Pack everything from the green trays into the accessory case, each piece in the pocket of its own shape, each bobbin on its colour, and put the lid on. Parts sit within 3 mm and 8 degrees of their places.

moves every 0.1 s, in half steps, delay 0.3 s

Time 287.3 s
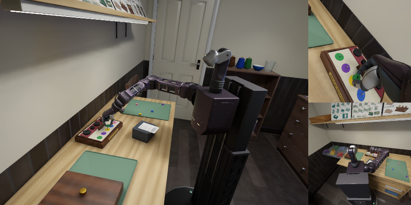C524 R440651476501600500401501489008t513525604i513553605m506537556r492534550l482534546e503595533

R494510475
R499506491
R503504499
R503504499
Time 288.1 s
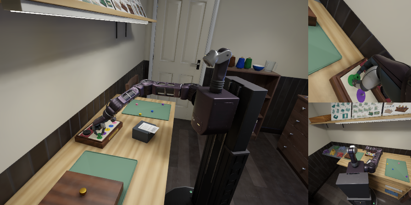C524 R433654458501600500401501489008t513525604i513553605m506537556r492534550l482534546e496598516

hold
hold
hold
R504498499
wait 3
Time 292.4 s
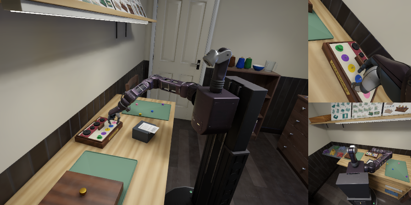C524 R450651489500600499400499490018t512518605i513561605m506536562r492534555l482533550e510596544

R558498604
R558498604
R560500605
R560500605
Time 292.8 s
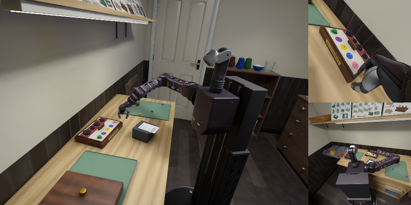C524 R461651510500600499400500490018t512518605i513561605m506536562r492534555l482533550e528596560

R560500605e607502528
R558500604e604506518
R556506601e595506513
R554512596e582502507
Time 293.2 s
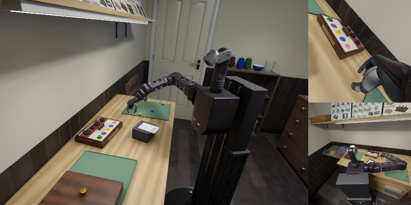C524 R473651531500600499400500490018t512518605i513561605m506536562r492534555l482533550e549595570

R542524575e561502502
R525530544
R509530516
R501522503
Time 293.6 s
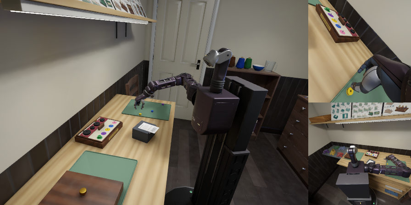C524 R484653551500600499400500490018t512518605i513561605m506536562r492534555l482533550e568596573

R498510499
R501504498
R501502498
hold
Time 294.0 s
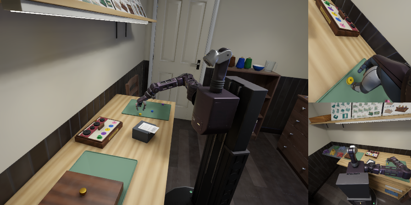C524 R486658555500600499400500490018t512518605i513561605m506536562r492534555l482533550e572596573

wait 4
R499500497
R497500497
hold
hold
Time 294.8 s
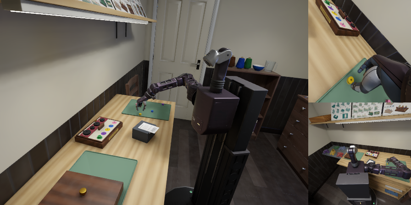C524 R486659555500600499400500490018t512518605i513561605m506536562r492534555l482533550e572596573

hold
R501518496502498501500
R501534496t500501500i500499500
R499542497t500506499i500495499m500500499r500500499l500500499
R499538497t500503500i500497500m499500500r500499500l501500500
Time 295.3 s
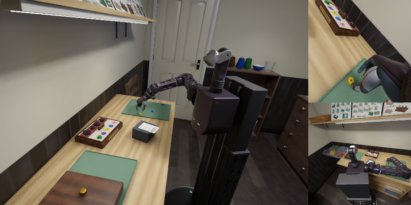C524 R486659555500600499400500490018t512518605i513561605m506536562r492534555l482533550e571596573

R501524498t500505499i500496499m500500499l500500499
Rt500499500i500501500m500500501r500500501l500500501
R501500498
Rt500503501i500498501
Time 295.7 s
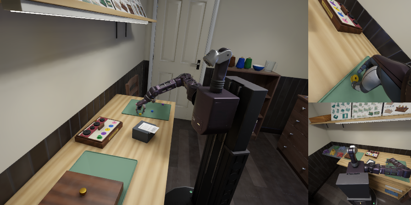C524 R486666555500600500401500489013t513522604i513558605m505536562r492534555l482533550e569597573

Rt500503500
Rt500504500i500496500
Rt500505500i500494500
Ri500494500
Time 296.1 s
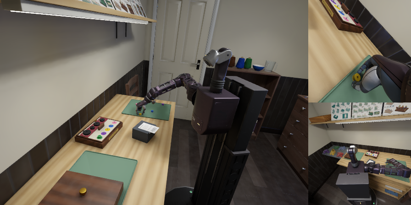C524 R486667555500600500401500489013t512522604i513558605m506536563r492534556l482533551e569597573

Rt500503499i500496499m500500499r500500499l500500499
R499496497t501505498i501494498m500500498r500500497l500500498
R499478497m500500497
R498456493t500509498i501491498l501500498
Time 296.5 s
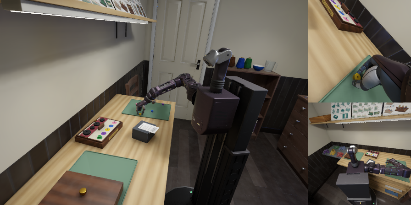C524 R486667555500600500401500489008t512525605i513554606m506536563r492534556l482533551e568597573

R487434477t500509498i501492498m500500497r500500498l501500498
R473426455e484504499
R458440431
R447462412m500500498r500501498l500500498
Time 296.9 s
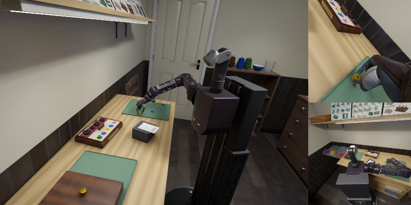C524 R486663555500600500401500489007t513525604i513553606m506536560r492534553l482533549e570596573

R442484404
R439494401
R439498399
R441500400
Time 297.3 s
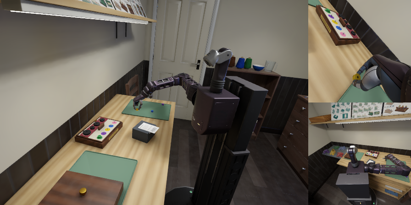C524 R479652543500600500401500489007t512525604i513553606m506536558r492534551l483533547e562596572

R440500402500500500500t501508498m500501499r499500499l500501500
R440500402
R441498400e403494444
R443498400e410492436
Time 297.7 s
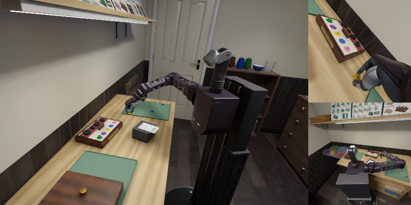C524 R466651524500600500401500489007t512525604i513553606m506536557r492535550l482533545e542596567

R442498402
R442500402
R445502407
R449504413
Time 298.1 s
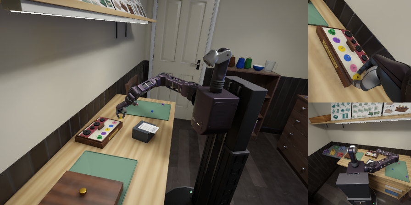C524 R454651505501600500401501489007t512525605i513553606m506537556r491535549l482534545e523595556

R461508434
R475510456
R490508480
R498506493
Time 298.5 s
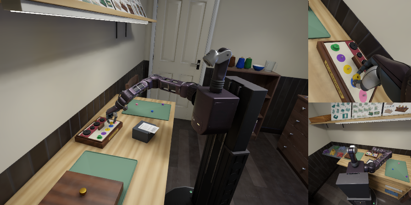C524 R443652486501600500401501489007t512525605i513553606m506537556r491535549l482534545e508595541

hold
R503502499
hold
R503500499
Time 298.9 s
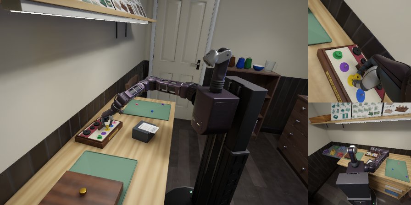C524 R439654481501600500401501490007t512525605i513553606m506537556r491535549l482534545e504596535

R503500499
hold
hold
hold
hold
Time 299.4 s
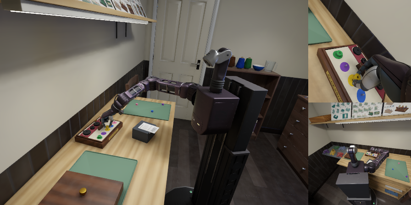C524 R439654481500600500401500489007t512525605i513553606m506537556r491535549l482534545e504597535

hold
R504498499
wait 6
R503502499
R500506500
R500506500
R503506499
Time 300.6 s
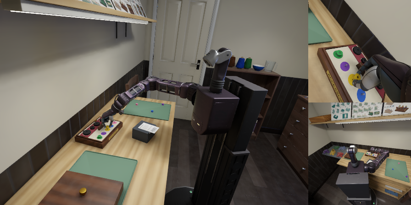C524 R440654481500600500401500489007t512525605i513553606m506537556r491535549l482534545e504597536

R503506499
R503508499
R503506499
R503506499
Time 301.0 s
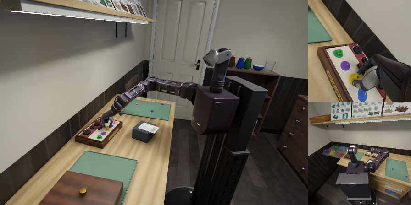C524 R439656481500600500401500489007t512525605i513553606m506537556r491535549l482534545e504597536

R503506499
Re500498500
R501502496
hold
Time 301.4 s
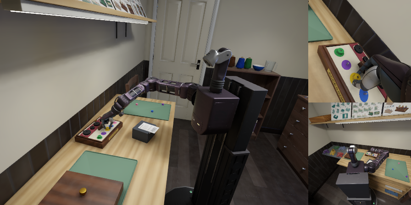C524 R439657481500600500401500489007t512525605i513553606m506537556r491535549l482534545e504598535

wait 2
Rt501506499i501494499
Rt500502500i500498500
Rt500499500i500501500
Rt500497500i500503500
Rt500495500i500505500
Rt500494499i500506499m500499503r500500502l500500501
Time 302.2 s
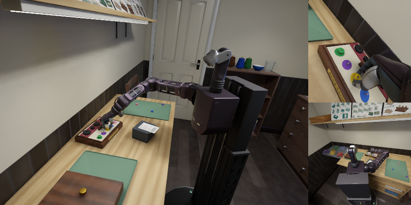C524 R439658481500600500401500489008t512525605i513554606m506537556r491535549l482534545e504598535

R503498499t501497499r500500503l500499503
Ri500502500m500499503r500500503
R504494501t500501500m499500504r500500503l501499503
R506480506i500499500
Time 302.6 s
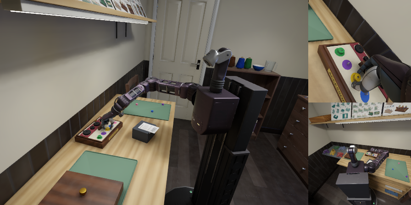C524 R439658481500600500401500489016t512520604i513559606m506537557r491535550l482534546e504598535

R516464516t500498501i500501500m500500502r500500502
R536464544m500500501l500500501
R557476570i500501500
R568486586r500499501
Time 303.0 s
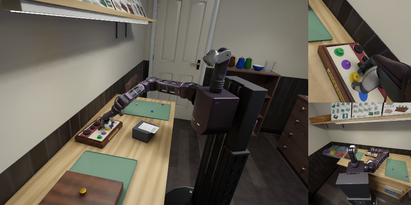C524 R440656482500600500401500489016t513520604i513560606m505536561r491535554l482532549e505598536

R571494590
R573498590
R573500590
R570500591
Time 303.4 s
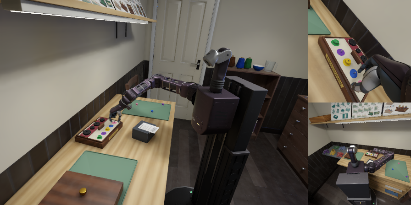C524 R450651495500600500401500489019t513517605i513561606m505536562r491534555l482532550e514595548

R570500591
R570500591
R571498590
R573500590e618504532
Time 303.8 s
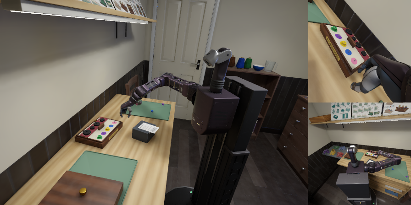C524 R464651513500600500401500489019t513517605i513561606m505536562r491534555l482532550e532596563

R571500590e617506523
R571500590e615506516
R569500589e614504507
R571502590
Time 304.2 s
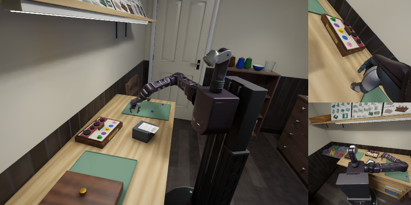C524 R479651532500600500401500489019t513517605i513561606m505536562r491534555l482532550e554596571

R568500591
R568500591
R567502588
R566510586e569500483
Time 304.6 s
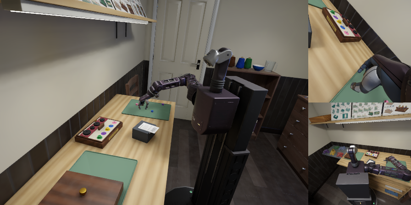C524 R492651550500600500401500489019t513517605i513561606m505536562r491534555l482532550e576597573

R558518577e554510484
R538528549
R518530523
R503524503
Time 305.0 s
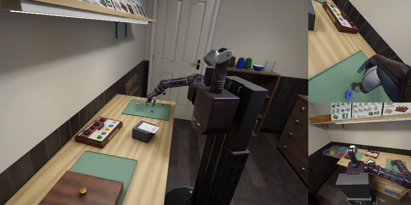C524 R506653567500600500401500490019t513517605i513561606m505536562r491534555l482532550e593595570

R498514499
R499506497
R499504497
hold
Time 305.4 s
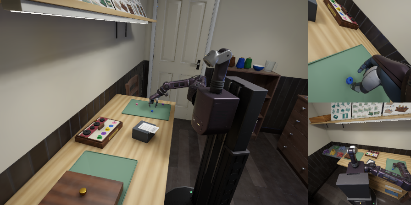C524 R510658572500600500401500489019t513517605i513561606m505536562r491534555l482532550e597597568

hold
hold
hold
hold
R497500497
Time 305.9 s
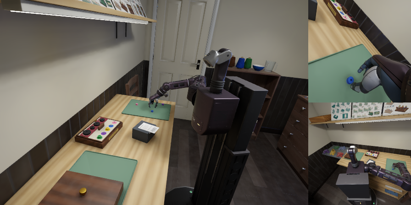C524 R510659572500600500401500489019t513517605i513561606m505536562r491534555l482532550e596597569

hold
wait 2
R499518496
R497536497t500502500i500499500
R497544497t500507499i500494499m500500499r500500499l500501499
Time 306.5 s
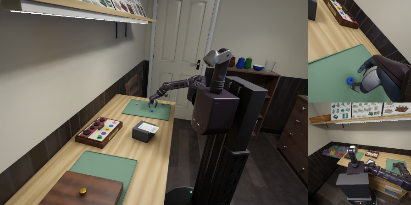C524 R509659572500600500401500489019t513517605i513561606m505536562r491534555l482532550e596597569

R499538497t500503500i500497500m500500501r501500500l500501500
R499522497t500505499i500495499m500501500r500500499
R499508497t500499500i499500500r500500501l501500501
R499500497
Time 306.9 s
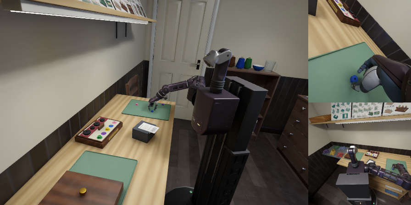C524 R509665572500600500401500489014t513521605i513558605m505536562r491534555l482533549e594598569

Rt500504500i500497500m500500501
Rt500504500
Rt500505500i500496500
Rt499500500i500500501
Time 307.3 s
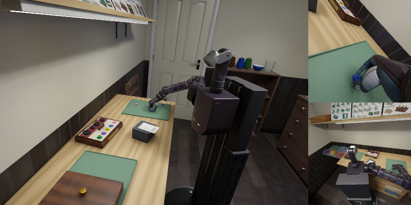C524 R509667572500600500401500489013t513521604i512557605m505537562r492534556l482533550e593599569

Rt500504499i500496499m500500499r500500499l500500499
Rt501505498i501495498m500500497r500500497l500500498
R499496497t501507498i501493498
R499476497m500500497l500500498e510502497
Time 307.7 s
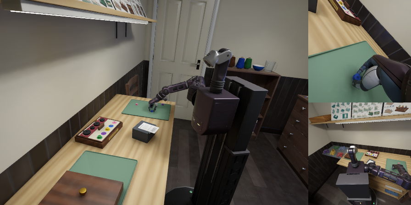C524 R509667572500600500401500489009t512524605i513555606m505537563r492534556l482533550e593599569

R496452492m500500497r500500498l500500498
R481430475r500500498
R463426454m500500497r500500498l500500498
R442442429
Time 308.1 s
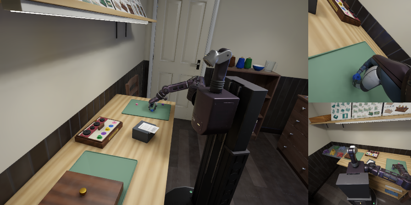C524 R509664572500600500401500490007t513525604i513554605m505537559r492534553l482533548e594599569

R430466415e434496515
R424484407e421508515
R424494407r500501499l500501499
R423498404
